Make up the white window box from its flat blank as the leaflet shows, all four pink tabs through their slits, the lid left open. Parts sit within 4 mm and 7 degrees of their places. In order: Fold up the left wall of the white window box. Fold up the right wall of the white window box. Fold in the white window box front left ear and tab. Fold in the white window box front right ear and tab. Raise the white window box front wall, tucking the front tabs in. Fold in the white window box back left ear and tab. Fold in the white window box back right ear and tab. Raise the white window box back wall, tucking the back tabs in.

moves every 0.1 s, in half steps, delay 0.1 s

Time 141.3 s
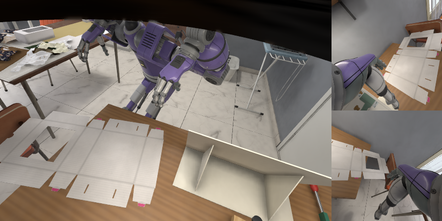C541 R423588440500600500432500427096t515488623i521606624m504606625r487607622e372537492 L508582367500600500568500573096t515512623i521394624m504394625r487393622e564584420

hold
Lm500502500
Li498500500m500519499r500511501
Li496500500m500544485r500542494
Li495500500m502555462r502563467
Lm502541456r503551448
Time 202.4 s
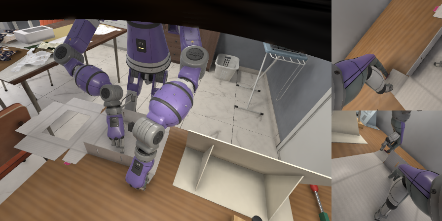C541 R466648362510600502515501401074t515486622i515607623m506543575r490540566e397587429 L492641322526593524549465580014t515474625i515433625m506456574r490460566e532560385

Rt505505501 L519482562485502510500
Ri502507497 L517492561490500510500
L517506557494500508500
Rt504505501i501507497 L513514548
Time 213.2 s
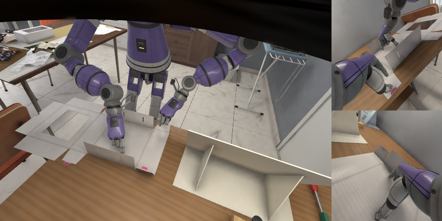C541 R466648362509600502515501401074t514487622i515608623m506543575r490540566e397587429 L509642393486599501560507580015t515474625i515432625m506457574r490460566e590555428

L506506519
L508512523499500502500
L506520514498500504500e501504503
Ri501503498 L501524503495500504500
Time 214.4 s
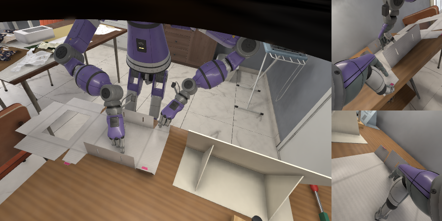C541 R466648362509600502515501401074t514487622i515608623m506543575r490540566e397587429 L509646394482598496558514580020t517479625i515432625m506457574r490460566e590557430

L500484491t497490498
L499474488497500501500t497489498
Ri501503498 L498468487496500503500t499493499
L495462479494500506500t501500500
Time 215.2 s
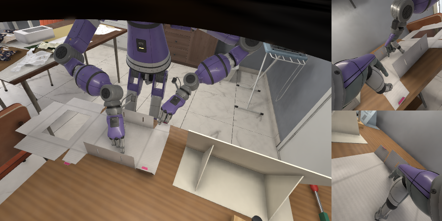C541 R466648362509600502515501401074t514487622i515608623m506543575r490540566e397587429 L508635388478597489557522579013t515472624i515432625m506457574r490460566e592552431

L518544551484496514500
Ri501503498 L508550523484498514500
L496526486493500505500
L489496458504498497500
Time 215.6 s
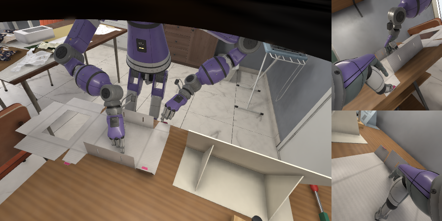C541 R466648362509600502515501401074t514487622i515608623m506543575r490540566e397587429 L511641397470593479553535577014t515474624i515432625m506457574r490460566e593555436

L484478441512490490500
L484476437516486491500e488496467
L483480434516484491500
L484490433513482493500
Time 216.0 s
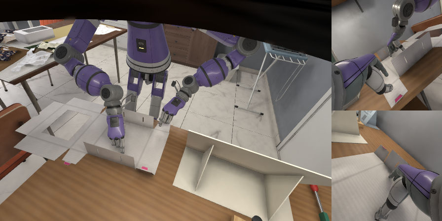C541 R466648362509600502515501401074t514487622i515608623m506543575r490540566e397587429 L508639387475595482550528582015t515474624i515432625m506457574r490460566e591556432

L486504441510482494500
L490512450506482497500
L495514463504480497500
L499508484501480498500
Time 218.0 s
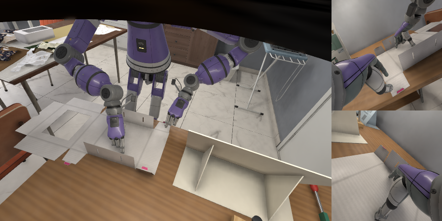C541 R466648362509600502515501401074t515487622i516608623m506543575r490540566e397587429 L514640390479598495537513592015t515474624i515432625m506457574r490460566e592553432

L477510526503534490500
L481518524502530492500
L490526515500518496500
Ri500503498 L497528505498508499500e493512492
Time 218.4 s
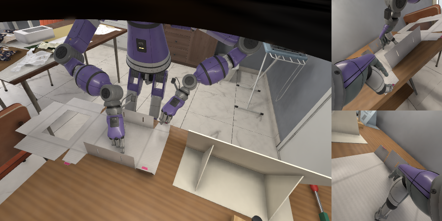C541 R466648362509600502515501401074t515487622i516608623m506543575r490540566e397587429 L510643396485599500558508581015t515474624i515432625m506457574r490460566e591554431

L499524497496502503500
L499514488495498504500
L499508486495498504500
L498502483495498504500
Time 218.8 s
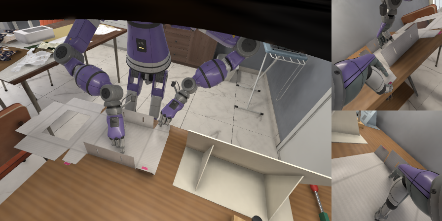C541 R466648362509600502515501401074t514487622i515607623m506543575r490540566e397587429 L510647396484599498559511580015t515474624i515432625m506457574r490460566e590557430

L497502485496500503500
L497502485t499497500
L498500487
Ri501503498 L500496491t498493499
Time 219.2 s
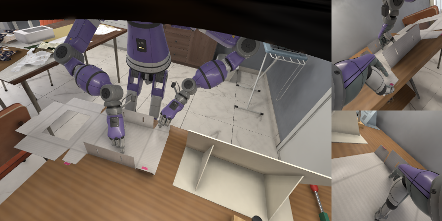C541 R466648362509600502515501401074t514487622i515608623m506543575r490540566e397587429 L509646394482598496558514580019t516479625i515432625m506457574r490460566e590557430

L500488491t498491499
L498480490t498490498
L498470487496500503500t498490498
L499464486495498504500t499498500
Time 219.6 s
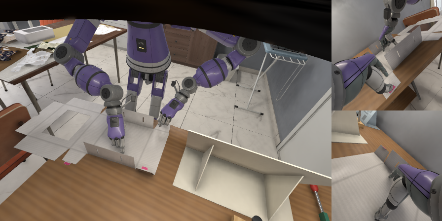C541 R466648362509600502515501401074t514487622i515608623m506543575r490540566e397587429 L509643393482598495558515580012t515472624i515432625m506457574r490460566e590556430

L495458475493498505500t500502501
L495460470490498506500t501504501
L505478503489498508500
L517502545488498510500
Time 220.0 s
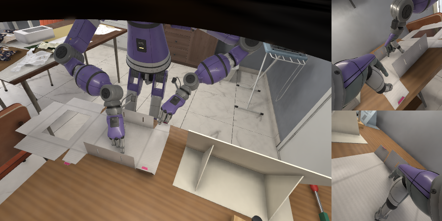C541 R466648362509600502515501401074t514487622i515608623m506543575r490540566e397587429 L508635388478597489557522579013t515473625i515432625m506457574r490460566e592552431

L520532556484498512500
L512552538481498515500
L501542503
Ri501503498 L491510470498500504500
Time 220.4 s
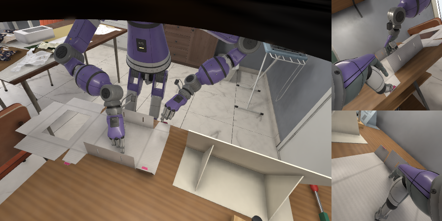C541 R466648362509600502515501401074t514487622i515608623m506543575r490540566e397587429 L511641397470593478553535577014t515474625i515432625m506457574r490460566e593554436

L487484448509494496500
L484476440516488491500
L482476436517484489500e487498461
L483484434514484491500
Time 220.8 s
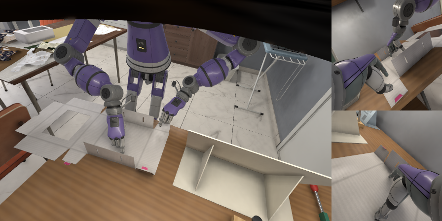C541 R466648362509600502515501401074t514487622i515608623m506543575r490540566e397587429 L508639387475595483550528582014t515474625i515432625m506457574r490460566e592556433

L485496438510482494500
L488508442509480496500
Ri501503498 L494514456506480497500
L497514471503480499500
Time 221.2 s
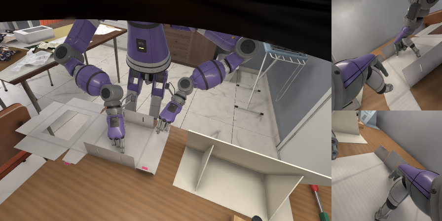C541 R466648362509600502515501401074t514487622i515608623m506543575r490540566e397587429 L505638376480597487540520590014t515474625i515432625m506457574r490460566e588559425

L504502500500480500500
L513488527500482500500
L536494547506488506500
L555512554513496514500
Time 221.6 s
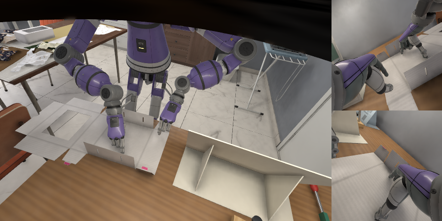C541 R466648362509600502515501401074t514487622i515608623m506543575r490540566e397587429 L507637377482597485528519594014t515474625i515432625m506457574r490460566e586561425

L553520549511500513500
L532514537
L512508520
hold
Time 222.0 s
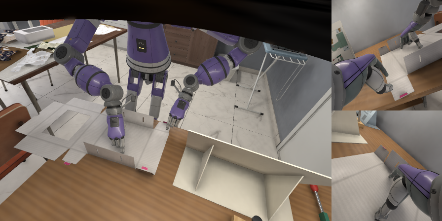C541 R466648362509600502515501401074t514487622i515608623m506543575r490540566e397587429 L516640387476597491526516595014t515474625i515432625m506457574r490460566e592554432

L501502498
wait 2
L493500510503514495500
L483500520505528491500
L477502526504536488500
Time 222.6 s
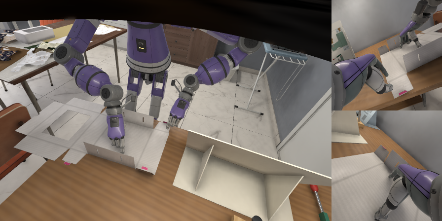C541 R466648362509600502515501401074t514487622i515608623m506543575r490540566e397587429 L515640388477597492529515595014t515474625i515432625m506457574r490460566e592553433

L480506525504534488500
L480512525503534490500
L482518522502530492500
L490526515500518496500
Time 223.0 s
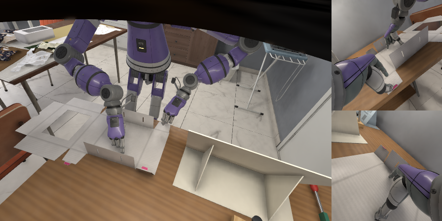C541 R466648362509600502515501401074t514487622i515608623m506543575r490540566e397587429 L511641395483599499552510585014t515474625i515432625m506457574r490460566e592553431

L497528505497506501500
L499522497495500504500
L499514488495500504500
L499508486495500504500e497504494
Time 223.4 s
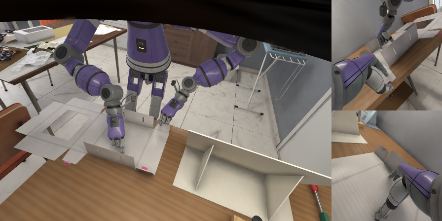C541 R466648362509600502515501401074t514487622i515608623m506543575r490540566e397587429 L510646397484599498559511580014t515474625i515432625m506457574r490460566e591557431

L498504483495498504500
L498500483
L497502485
L498498487t498495499
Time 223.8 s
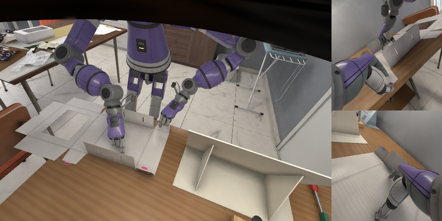C541 R466648362509600502515501401074t514487622i515608623m506543575r490540566e397587429 L509646394481598496558514580018t517477625i515432625m506457574r490460566e590557430

L500494491t497493499
L500488491t497492498
L498480490t497490498
L498470487497500501500t498492498
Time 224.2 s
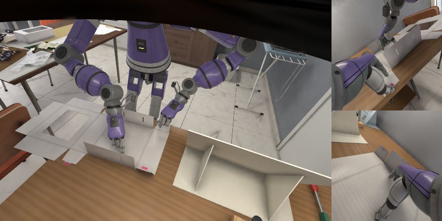C541 R466648362509600502515501401074t514487622i515608623m506543575r490540566e397587429 L509645393481598496558514580017t515477625i515432625m506457574r490460566e590556430

L497464485494500503500t500499500
L495458475492500507500t501503501
Ri501502498 L496462473491498509500
L506478506489498508500
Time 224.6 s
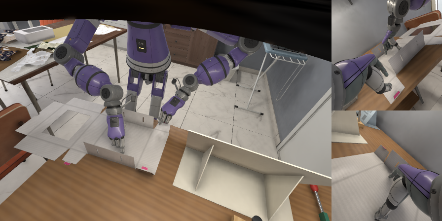C541 R466648362509600502515501401074t514487622i515608623m506543575r490540566e397587429 L508639391480598493558518580011t514470623i515432625m506457574r490460566e592553431

L516504547488498510500
L518534555484496512500
L512552533481496515500
L500538500488500510500
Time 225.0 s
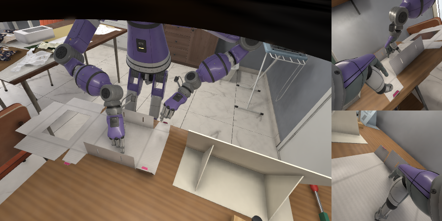C541 R466648362509600502515501401074t515487622i515608623m506543575r490540566e397587429 L510637396473595483554530579014t515473624i515432625m506457574r490460566e594552435

L491508470499500502500
L486484445510494494500
L484476440516488491500
L484478437517484489500
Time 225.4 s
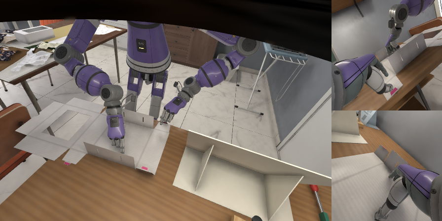C541 R466648362509600502515501401074t515487622i515607623m506543575r490540566e397587429 L509641392471594480552533579014t515473624i515432625m506457574r490460566e592556434

Ri501503498 L483484434515482490500e480506460
L485498438511482492500e477514458
L487508443507482495500
L492518460505480498500
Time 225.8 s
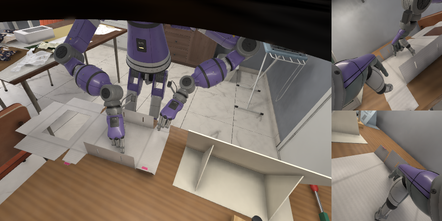C541 R466648362509600502515501401074t515487622i515608623m506543575r490540566e397587429 L507637381479597486545523586014t515473624i515432625m506457574r490460566e589557427

L498510474500480500500
L507500504500480500500
L515488528502482501500
L538496547508488506500
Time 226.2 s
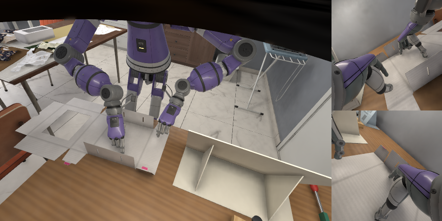C541 R466648362509600502515501401074t515486622i515608623m506543575r490540566e397587429 L506639375482597485532520593014t515473624i515432625m506457574r490460566e586561424

L556512552513496514500
L552518548511500513500
L530514537
L512508520
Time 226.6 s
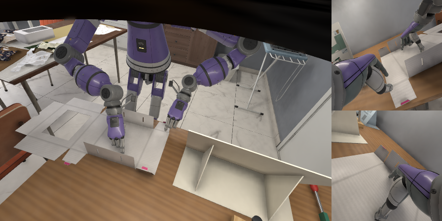C541 R466648362509600502515501401074t514487622i515608623m506543575r490540566e397587429 L514640385476597490525516595014t515473624i515432625m506457574r490460566e591555431

Ri500503498
hold
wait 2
R496524507
R495518504i501503498
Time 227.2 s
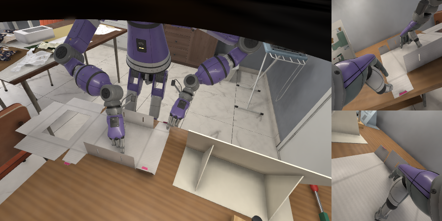C541 R466648362509600502515501401074t514487622i515608623m506543575r490540566e397587429 L516640388476597491526515595014t515473624i515432625m506457574r490460566e592554433

R493514492
R490510481
R491510479
Ri499503498
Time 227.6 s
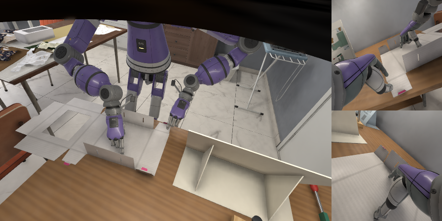C541 R465648360509600502515501401073t518487622i516607623m506543575r490540566e397587429 L516640388476597491526515595014t515473624i515432625m506457574r490460566e592554433

hold
Rt499505501
hold
R497516501t498505501i498503498 L497502501501506498500
R497528501i498503498 L493504505503516495500
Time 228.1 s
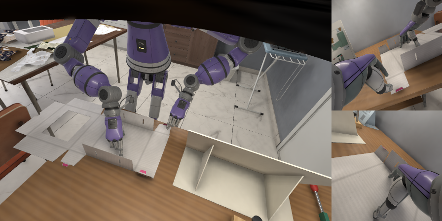C541 R465648359510600502515500401073t519487622i516607623m506543575r490540566e397586428 L516640387476597491526515595014t515473624i515432625m506457574r490460566e592554433

R495534502t497506501 L488504510504524493500
R494534503 L485504510504526493500
L484504509502526492500
Rt497507501i499504497 L485504508502528492500
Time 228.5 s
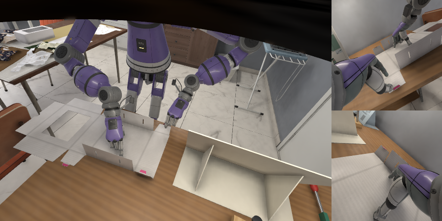C541 R465648359510599502515501401074t518486622i515607623m506543575r490540566e398586428 L514641390479598496539512591014t515473624i515432625m506457574r490460566e592553432

L484504509502528492500
L486502509502528492500
Ri500504498 L487510507501522494500
Rt496507502 L495526504498510499500
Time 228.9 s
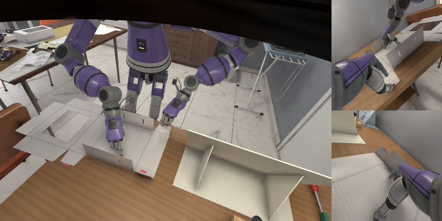C541 R465648359510599502515501401074t517487622i514608623m506543575r490540566e398586428 L511641392484599500557509582014t515473624i515432625m506457574r490460566e591553430

L498534499496502503500
L499526493495500504500
L498514490
Rt495508501 L499508493
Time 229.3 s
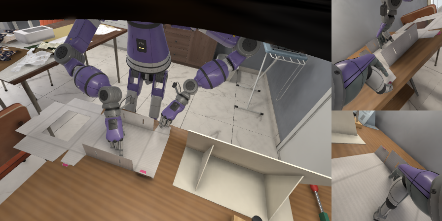C541 R465648359510599502515500401075t517486622i515607623m506543575r490540566e398587428 L510646393484599499561511579014t515473624i515432625m506457574r490460566e590557430

hold
Rt495507501i501505498
Ri501504498
Ri501504498 L499508493
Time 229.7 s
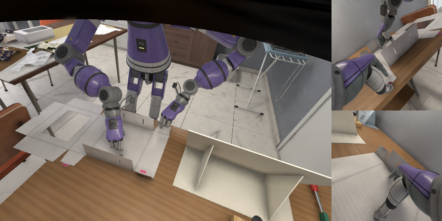C541 R465648359510599503514501401074t516487622i515608623m506543575r490540566e398587428 L510646393484599499561511579015t515474624i515432625m506457574r490460566e590557430

Rt494507501 L498506487496498503500
Ri501504498 L496504482494498503500
L497504480495500504500
Rt493507501 L496504482t499497500
L499502486
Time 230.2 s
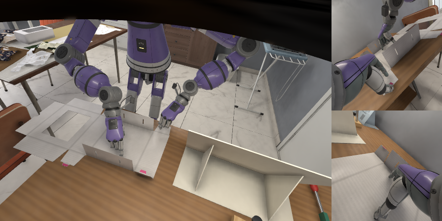C541 R465648359510599502514501401074t516487622i515608623m506543575r490540566e398587428 L510646391483598496560514579016t516476625i515432625m506457574r490460566e590557430

L498496492t498496499
Ri501504498 L499490493t498495499
Ri501504498 L498482490
Rt492507501 L499470486496498503500t498494499
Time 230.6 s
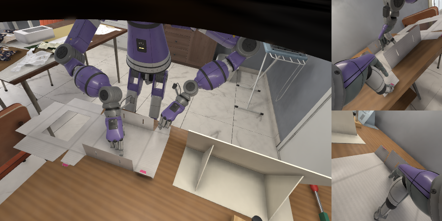C541 R465648359510599502514501401074t516487622i515608623m506543575r490540566e398587428 L509645390482598497560514578017t516476625i515432625m506457574r490460566e590557430

Ri501504498 L497460480494498503500t497493499
L495458470491498504500t497492498
Ri501504498 L494460465489498508500t497491498
L504478497488498510500
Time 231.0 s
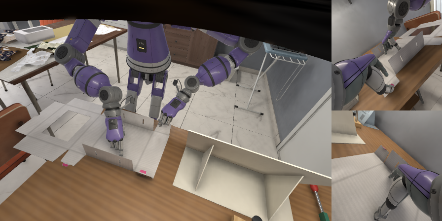C541 R465648359510599502514501401074t516486622i515607623m506543575r490540566e398587428 L509638387479598493559518579018t516478625i515432625m506457574r490460566e592553431

Rt491508501 L516500538488498510500t497490498
L518530551484498512500
L513550536481498515500t501503501
Ri502504498 L501542507t502505501
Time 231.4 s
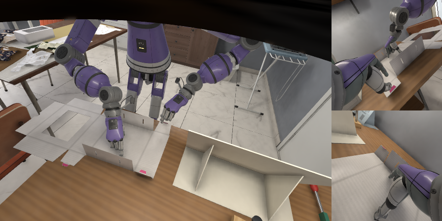C541 R465648359510599502514501401074t516486622i515607623m506543575r490540566e398587428 L511636391473595484556529577008t513468623i515432625m506457574r490460566e594552435

L491512475t502505501
Ri502504498 L484488449507496495500
L482478441515488490500t500501500
L480474431515484490500
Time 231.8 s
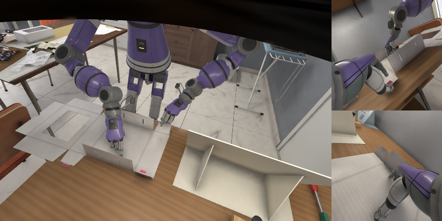C541 R465648359510599502513501401074t516486622i515607623m506543575r490540566e398587428 L510641391469593479554535576015t516475624i515432625m506457574r490460566e592557435

Rt491507500 L480484426512482490500t497490499
L481496433511484492500t498493499e476514456
Rt492507500 L484504441510484494500
L489512453506482497500
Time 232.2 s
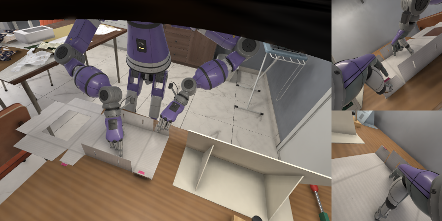C541 R465648359510599502513501401074t515487622i514608622m506543575r490540566e398587428 L507637376478597486546522586014t515473624i515432625m506457574r490460566e589558428

Ri503502499 L494516469503480499500
L503504495500478500500t500499500
L512488520498480499500t501500500
Ri504502499 L532492542504486505500t501501500
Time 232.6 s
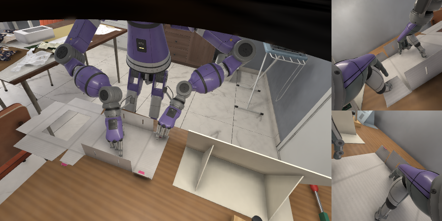C541 R465648359510599503513501401074t515487622i514609622m506543575r490540566e398587428 L505639370481597487534519592012t514471624i515432625m506457574r490460566e585562424

Ri504502499 L553512553511494513500t501502501
Ri504501499 L555522550513500514500
L538518539508502506500
L517508523t500501500
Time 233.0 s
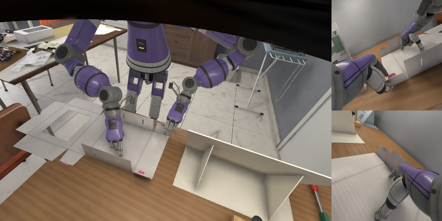C541 R465648359510599502513501401074t515487622i515608623m506543575r490540566e398587428 L514640380476597490528516595014t515473625i515432625m506457574r490460566e591556431

hold
Rt492507501
Ri503501499
hold
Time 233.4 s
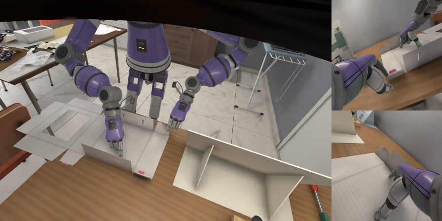C541 R465648358510599502513501401074t515487622i515608623m506543575r490540566e398587428 L516640384475597492528515595014t515474625i515432625m506457574r490460566e592554433

Ri503501499
hold
L498500495t500494500i500505500
L498500487500502500500
L499500486500504500500t500494500i500505500
L498500490t500495500i500506500
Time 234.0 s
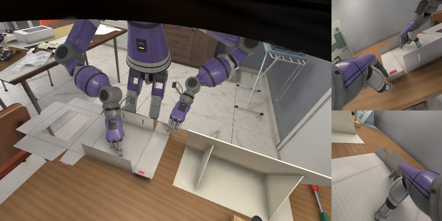C541 R465648358510599502513501401074t515486622i515608623m506543575r490540566e398587428 L516640382476597492529516594008t515469625i516436626m506457574r490460566e592554433

Lt500495500i500505500
Rt491507501 Lt500495500i500506500
Ri503502499 L496498498503502499500t500495500i501506500
L493492501503506499500t500495500i501506500
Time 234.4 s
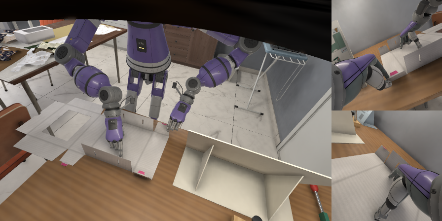C541 R465648358510599502513501401074t515486622i515607623m506543575r490540566e398587428 L516640382475597492530515594000t515463625i516442626m506457574r490460566e592554432

Ri503502499 L489484503503510499500t500494500i501506500
Rt492508501 L483478507504516497500t500495498i500505498
L476474507506520497500t501492497i501509497m500500498r500500498
L468472510507524495500t501488495i502512495m500500497r500500497
